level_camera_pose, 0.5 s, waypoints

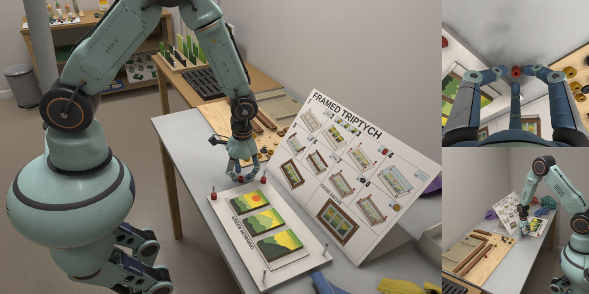R 58 646 737, 0 100 0, 71 0 71, 32, tips 0 -24 147, 21 12 146, -21 12 146. Base. Camera 1478, 0 59 81, 100 1 0
R515662434500600500571500571032t500500500i500500500m500500500 B500500500

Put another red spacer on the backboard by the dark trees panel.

R514665434500600500571500571032t500499500
